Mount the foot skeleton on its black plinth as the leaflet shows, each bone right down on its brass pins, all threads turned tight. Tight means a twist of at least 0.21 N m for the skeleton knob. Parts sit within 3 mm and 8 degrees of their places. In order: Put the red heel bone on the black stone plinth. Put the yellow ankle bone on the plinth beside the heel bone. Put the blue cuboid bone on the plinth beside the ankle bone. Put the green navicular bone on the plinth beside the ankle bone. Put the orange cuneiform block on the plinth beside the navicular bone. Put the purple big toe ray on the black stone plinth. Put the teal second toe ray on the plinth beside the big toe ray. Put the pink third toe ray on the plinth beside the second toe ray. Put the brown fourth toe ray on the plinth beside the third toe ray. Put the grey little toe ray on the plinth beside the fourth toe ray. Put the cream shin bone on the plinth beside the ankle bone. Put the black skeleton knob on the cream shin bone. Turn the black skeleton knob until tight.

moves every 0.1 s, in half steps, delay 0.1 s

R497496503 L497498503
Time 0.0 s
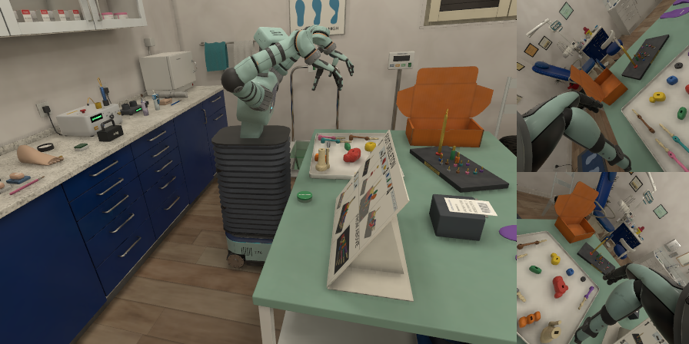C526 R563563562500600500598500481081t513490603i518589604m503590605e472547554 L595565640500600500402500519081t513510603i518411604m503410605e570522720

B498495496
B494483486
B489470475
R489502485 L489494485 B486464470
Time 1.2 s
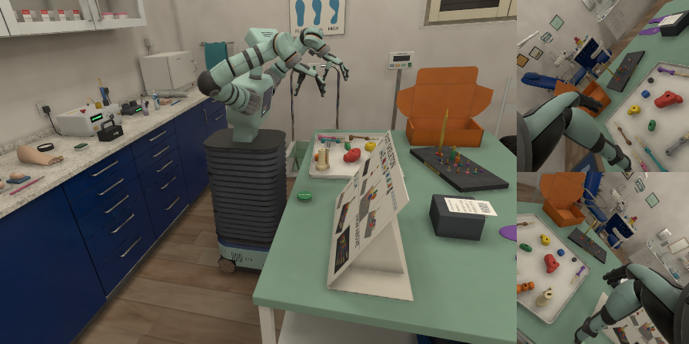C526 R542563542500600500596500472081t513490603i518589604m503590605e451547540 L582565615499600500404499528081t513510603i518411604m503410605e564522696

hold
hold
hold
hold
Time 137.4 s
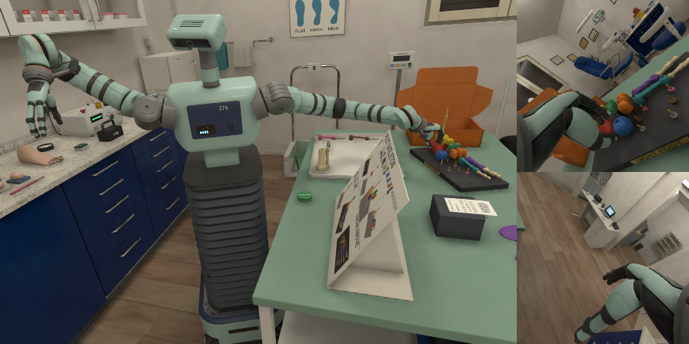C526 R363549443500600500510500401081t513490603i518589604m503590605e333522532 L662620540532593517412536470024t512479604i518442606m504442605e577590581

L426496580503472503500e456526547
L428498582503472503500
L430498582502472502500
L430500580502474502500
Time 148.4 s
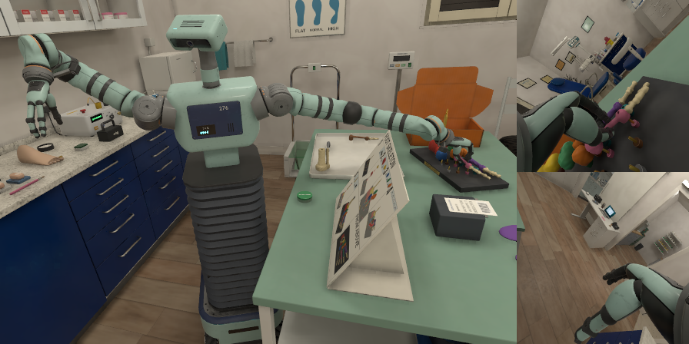C526 R364549443500600500510500401081t513490603i518589604m503590605e333522532 L684631518532595507405532501006t512471604i517453605m503452605e586588556

L498506502
L497504503
hold
hold
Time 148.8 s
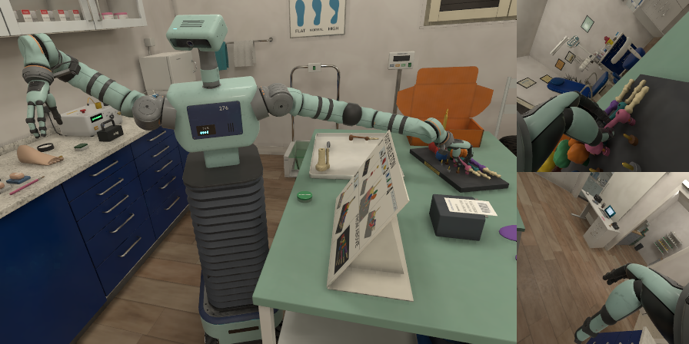C526 R364549443500600500510500401081t513490603i518589604m503590605e333522532 L684634518532595507405532501006t512471604i517453605m503452605e585589555

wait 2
L500498502498500500500
L500502502
L498506502
L498506502
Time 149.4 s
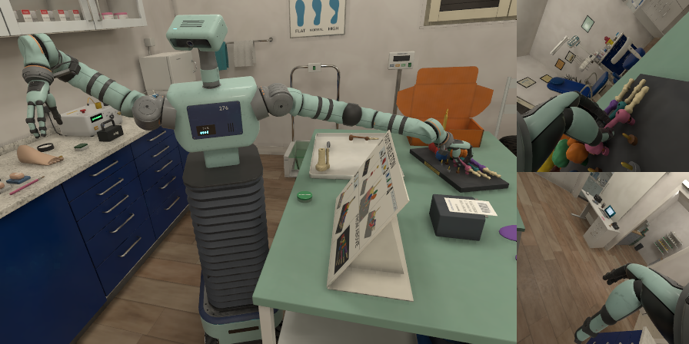C526 R364549443500600500510500401081t513490603i518589604m503590605e333522532 L684634519532595507405532500006t512471604i517453605m503452605e585590555

L498504502
L498500502
hold
hold
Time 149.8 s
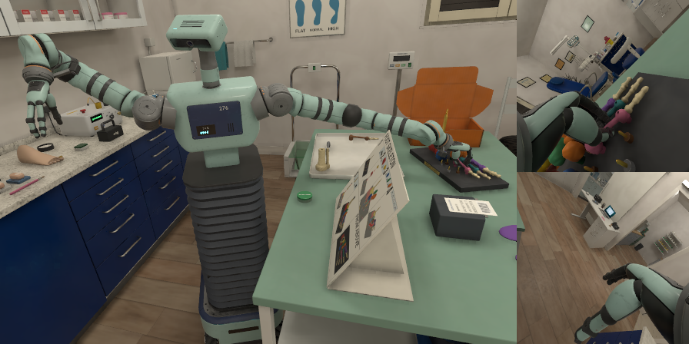C526 R364549443500600500510500401081t513490603i518589604m503590605e333522532 L684636518532595507405532500005t512470604i517453605m503452605e585590555

Lt500494498i500503499m500502499
Lt500499500i500501500m500501500
Lt500501500i500499500m500499500
Lt500502500i500499500m500498500
Lt500502500i500498500m500498500
Lt500503500i500497500m500497500
Lt500502500
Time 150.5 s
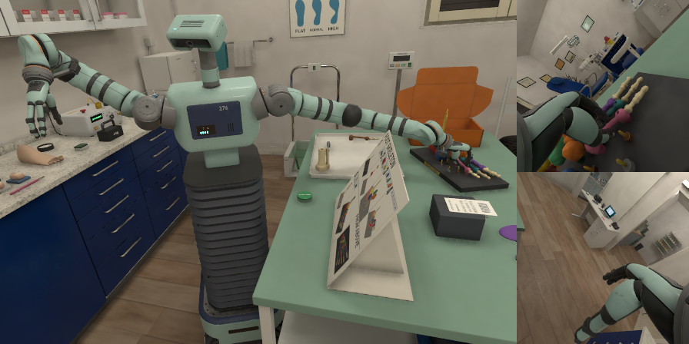C526 R364549443500600500510500401081t513490603i518589604m503590605e333522532 L684636518532595507405532500010t512473604i517450605m503450605e585590555

Lm500497500
hold
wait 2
L498498502m500498501
L494492501
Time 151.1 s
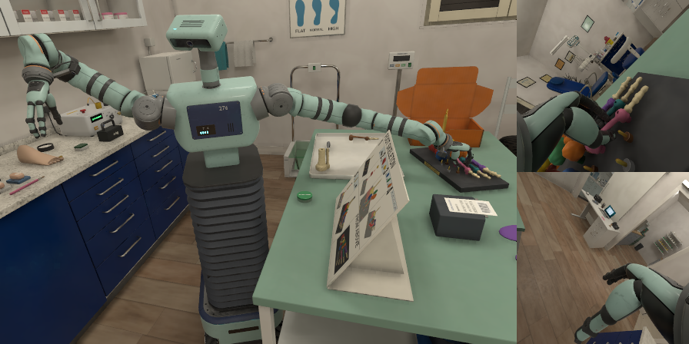C526 R363549443500600500510500401081t513490603i518589604m503590605e333522532 L683636518532595507405532500014t512474604i517448605m503448605e585590555

L492482500
L490468500m500499500
L484456500i500499500
L475450511500496500500t501501500i500498500
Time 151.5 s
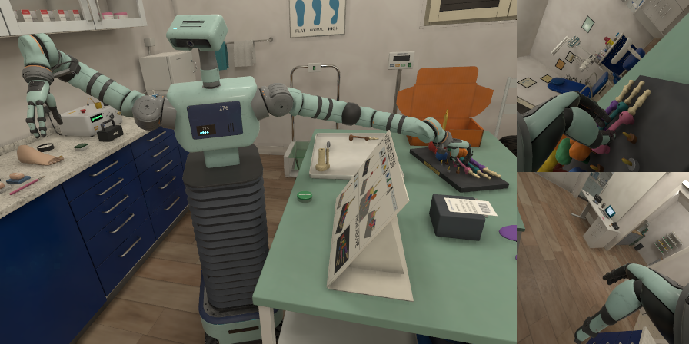C526 R364549443500600500510500401081t513490603i518589604m503590605e333522532 L682632518532595507405532500015t512474604i517448605m503446605e585589558

L462450532500486498500
L452458557500476498500e485490564
L447472578502470498500e478498569
L445482588502468498500
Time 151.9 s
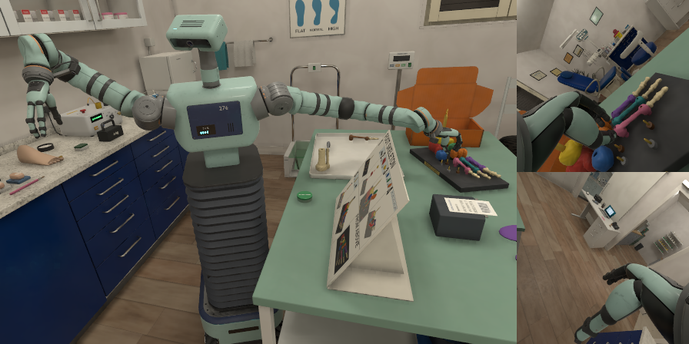C526 R364549443500600500510500401081t513490603i518589604m503590605e333522532 L673622527532594511406533489017t513475604i517446605m503446605e583587569

L446488592503468497500
L446490594503468497500
L446494594502466498500e464518551
L448496593504466499500e463518545
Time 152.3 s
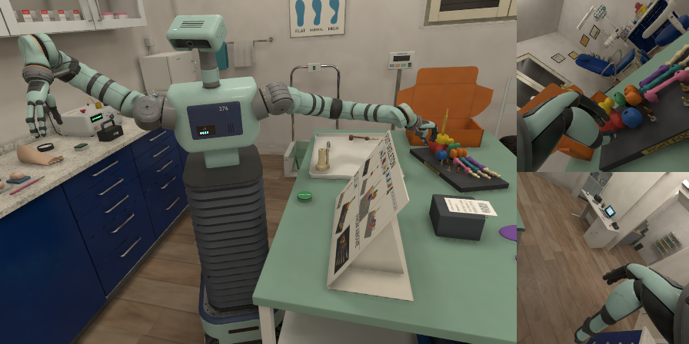C526 R364548443500600500510500401081t513490603i518589604m503590605e334523532 L661620547531593519413536467017t513475604i517446605m503446605e576590583

L448498593504466499500e462520541
L447502595504466499500
L449502595504466499500
L450502593504466499500
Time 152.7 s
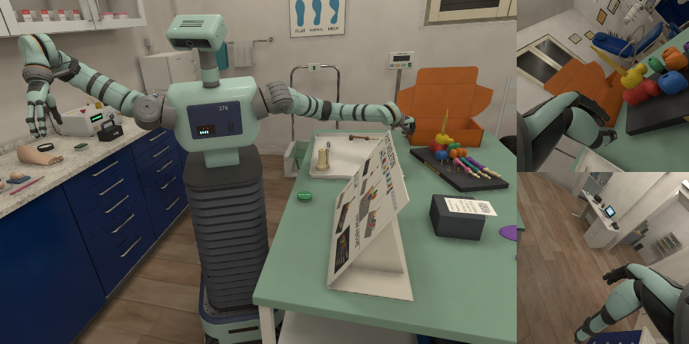C526 R363549443500600500510500401081t513490603i518589604m503590605e333522532 L650620568526592529424538448017t513475604i517446605m503446605e567594593

L450504593504466501500e459522527
L449506595504466501500e459516527
L449506595504466499500e458520523
L452508594504466499500e459520519
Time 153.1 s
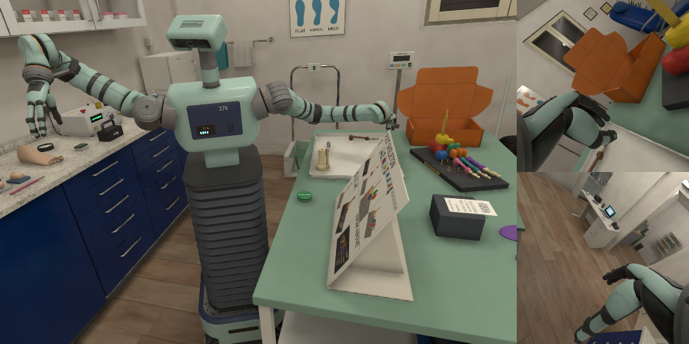C526 R363548443500600500510500401081t513490603i518589604m503590605e333522532 L638621589519591536439540431017t513475604i517446605m503446605e557599600

L452512594504466501500e459518517
L455514590504468501500e461514516
L458514585504470501500e466512513
L465514574504474501500e473508510
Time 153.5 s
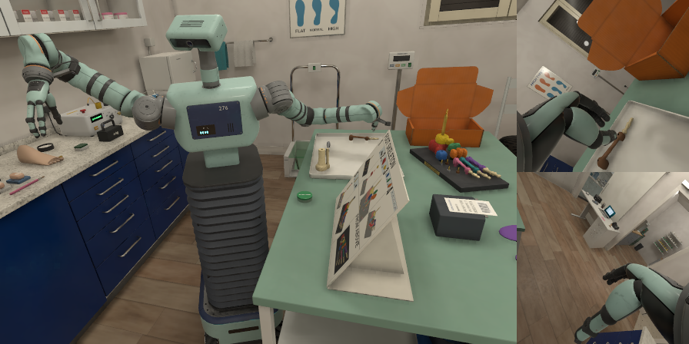C526 R363548443500600500510500401081t513490603i518589604m503590605e333522532 L628624609510590542457542420017t513475604i517446605m503446605e548603605

L472514559504478501500e480506508
L479514545502484500500e488502506
L489514528502490500500
L494510515502494500500
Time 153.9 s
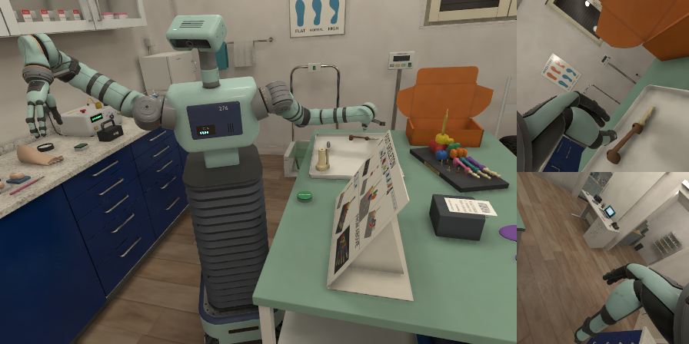C526 R363549443500600500510500401081t513490603i518589604m503590605e333523532 L622627621504590544469543415017t513475604i517446605m503446605e543604607

L499504506
hold
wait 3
L500498498
L501498496
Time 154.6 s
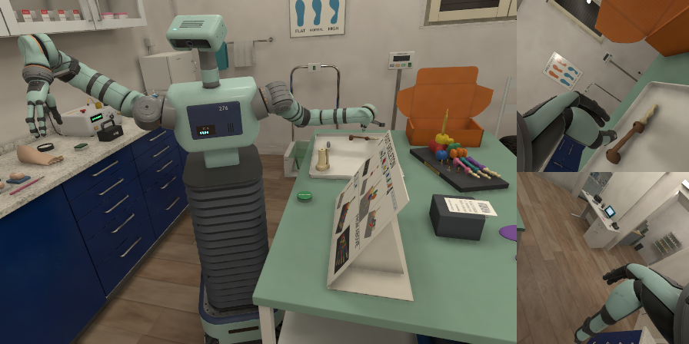C526 R363548443500600500510500401081t513490603i518589604m503590605e333523532 L622628622503589545471544415017t513475604i517446605m503446605e543604607

hold
hold
hold
L501510506500498500500
L499522512
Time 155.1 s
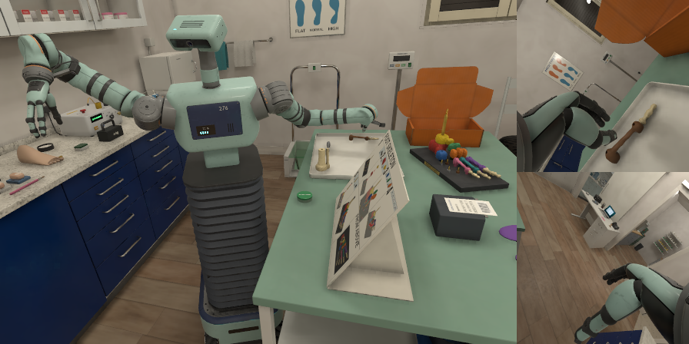C526 R363548443500600500510500401081t513490603i518589604m503590605e333523532 L622629622503589545471544415017t513475604i517446605m503446605e543604606

L498530516
L499534520498498498500
L500534518
L499528514
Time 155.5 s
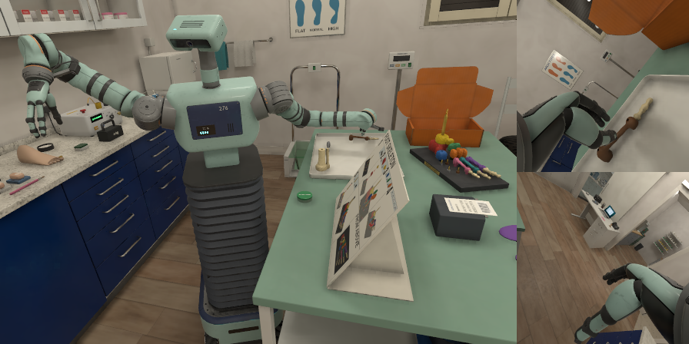C526 R363548443500600500510500401081t513490603i518589604m503590605e333523532 L622636626502589545473543414017t513475604i517446605m503446605e542604607

L500522510e499492506
L500516510
L501510506
L501504504
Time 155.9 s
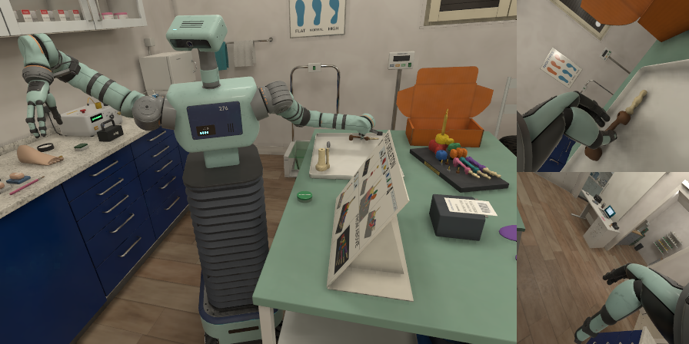C526 R363548443500600500510500401081t513490603i518589604m503590605e334523532 L622641629503590545473543414017t513475604i517446605m503446605e542603607

L500502500
hold
hold
hold
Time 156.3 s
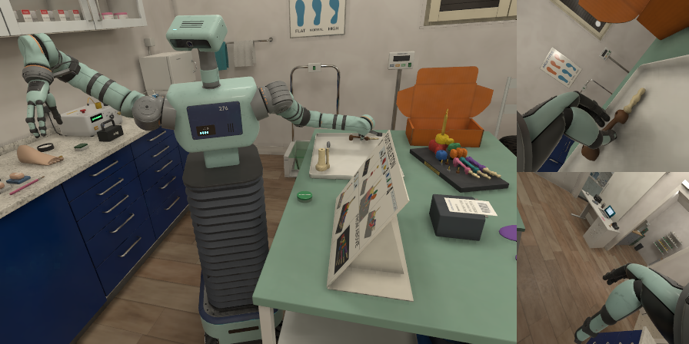C526 R363548443500600500510500401081t513490603i518589604m503590605e334523532 L622642629503590544473543414016t513475604i517446605m503446605e542604607

Lt500496500i501505500m500505500
hold
Li500505500m500505500
L500496500t500496500i500505500m500506500
Li500505500m500506500
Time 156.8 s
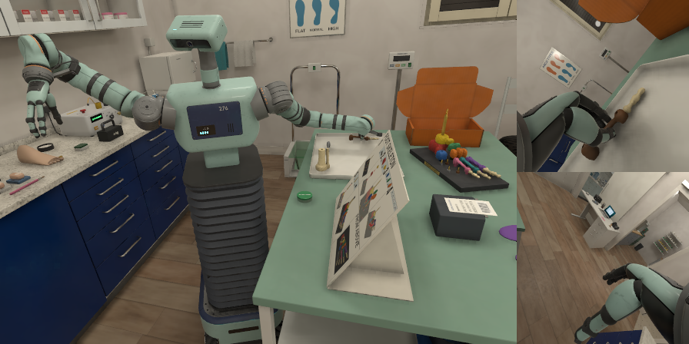C526 R363548443500600500510500401081t513490603i518589604m503590605e334523532 L622642629503590544473543414008t513472604i518451606m503451606e542604607

Lt500499499i500502499m501501499
L500498500t500495498i499503498m501501498
Lt501490497i499505498m501502498
L500492500t501489497i499506498
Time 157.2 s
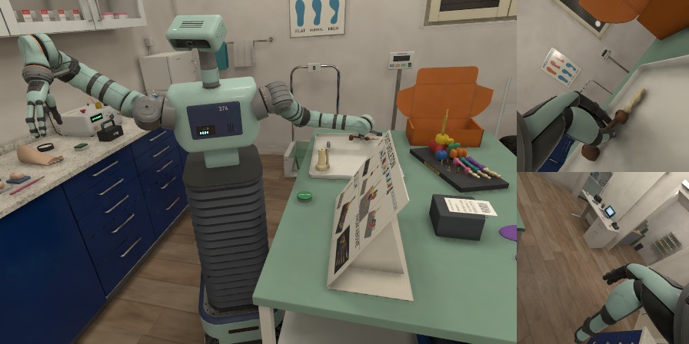C526 R363549443500600500510500401081t513490603i518589604m503590605e334523532 L622642629503590544473543414006t513472604i518453605m504453605e542603607

L500478500i500506498m500503499
L501464494500504500500i500507498m500504499
L505450487500508500500i500507497m500504498
L516448465500514500500
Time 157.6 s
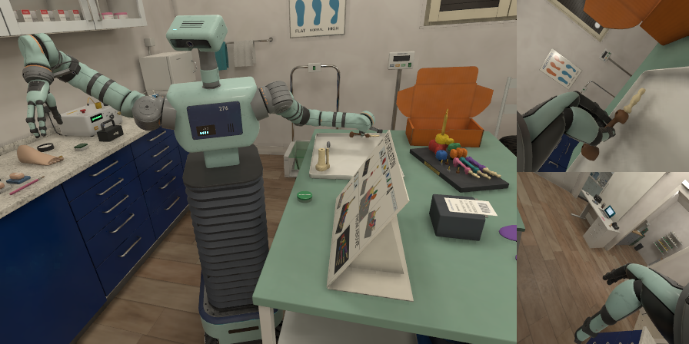C526 R363548443500600500510500401081t513490603i518589604m503590605e334523532 L622637628504590544471543415005t513470604i518453605m504452606e542603608

L531452435500524500500e518484500
L542458417502532500500e527478498
L545464410500534500500e531486491
L546470408500534500500e534488487
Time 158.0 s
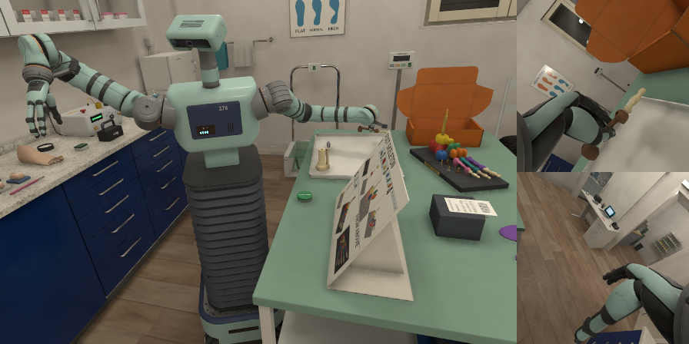C526 R363548443500600500510500401081t513490603i518589604m503590605e333522532 L630627613512589543455544422005t513471604i518453605m504453605e545599608

L546472408500534500500e538482486
L546474408498534500500e540478485
L544476407498532500500e541480481
L544480407500532500500e542480477
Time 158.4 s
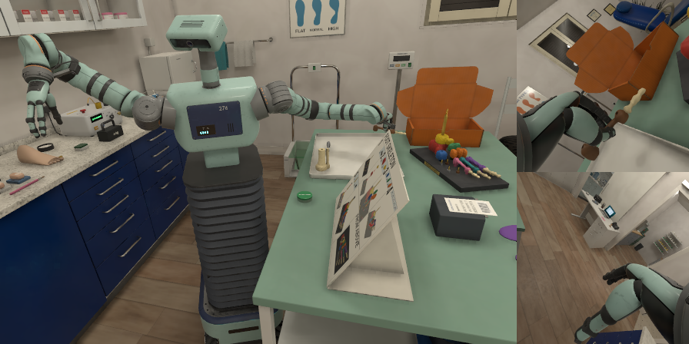C526 R363549443500600500510500401081t513490603i518589604m503590605e334523532 L642621590524589538435544438005t513471604i518453605m504453605e556595604

L546480408500534500500e543478475
L546482408498534500500e543474473
L546486408498534500500
L546486406498534500500
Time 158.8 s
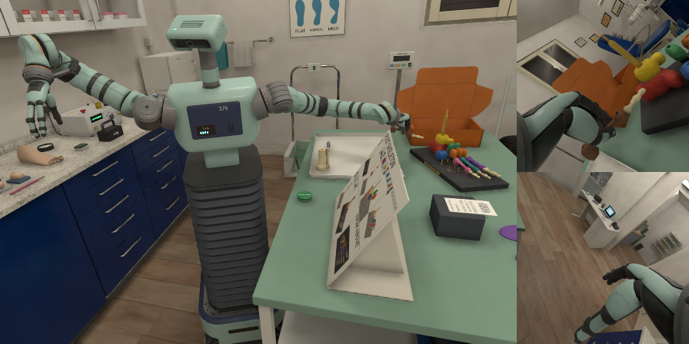C526 R363548443500600500510500401081t513490603i518589604m503590605e333523532 L651618572531589532422544454005t513471604i518453605m504453605e563591599

L546490406498534500500
L548492408500534500500t501489496i499506498m500503499e540472462
L548496408500534500500e538470459
L546500408498534500500e535480455
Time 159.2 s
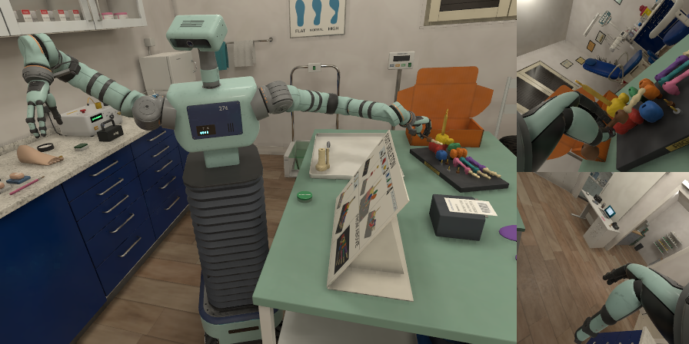C526 R363548443500600500510500401081t513490603i518589604m503590605e333522532 L662617550538589524413543476005t513470604i518453605m504453605e573586590

L546504408498536500500e532486452
L544512414498534500500e528492449
L540522423498530500500e521496452
L530530439498526500500e518500457
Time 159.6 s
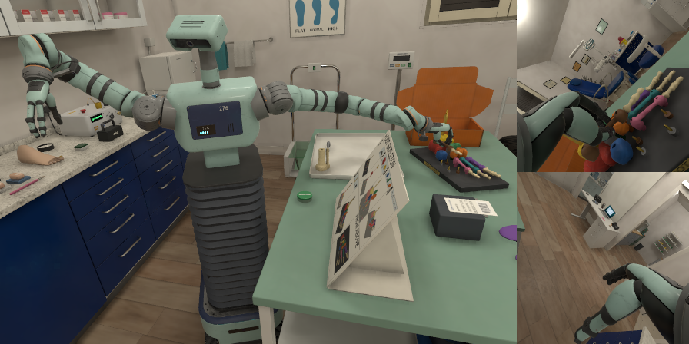C526 R364548443500600500510500401081t513490603i518589604m503590605e333522532 L674621528543590512410543500005t513470604i517452605m503452605e582583576

L520536459498522500500
L511534478498518500500
L506526491498512500500
L500516500498506500500
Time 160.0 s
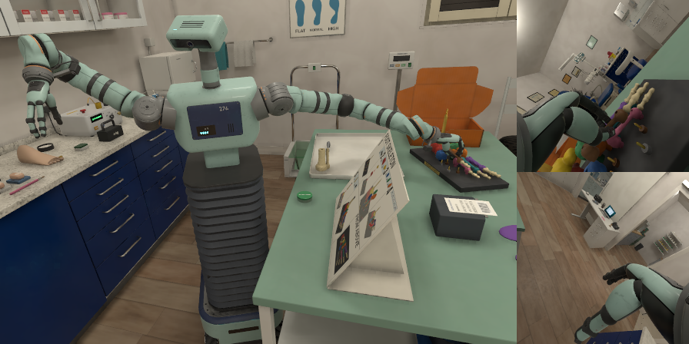C526 R364549443500600500510500401081t513490603i518589604m503590605e334523532 L677628521544590507410543511005t513470604i517452605m503452605e583584571

L498506502
hold
hold
hold
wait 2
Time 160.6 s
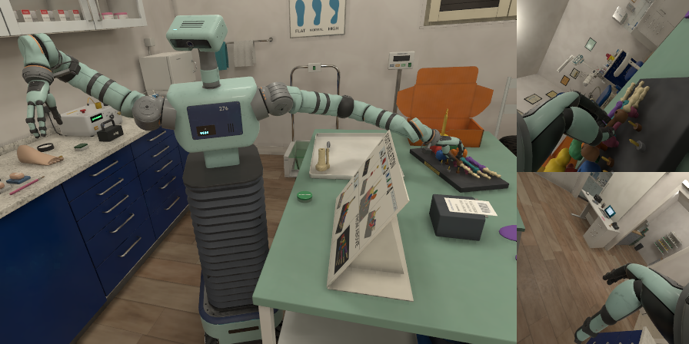C526 R364549443500600500510500401081t513490603i518589604m503590605e334523532 L677630521544590506411543513005t513470604i517452605m503452605e583585571

L499494504
L499494506
hold
L498496502
hold
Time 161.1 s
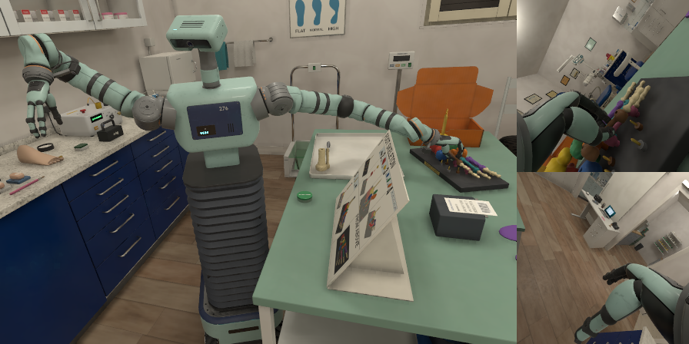C526 R364549443500600500510500401081t513490603i518589604m503590605e334523532 L677629522544590505411543512005t513470604i517452605m503452605e583585571

hold
L500500500500502500500
L500506500498504500500t500491497m500504498
L500506500498506500500
L500506500
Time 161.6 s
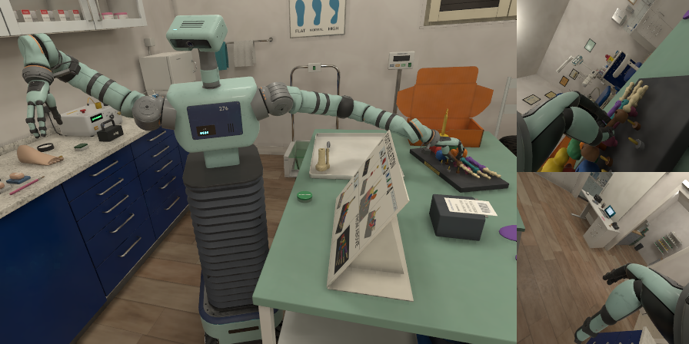C526 R364549443500600500510500401081t513490603i518589604m503590605e334523532 L677631521544590504411543514005t513470604i517452605m503453605e583586571

L500506502
L498508502
L498508502
hold
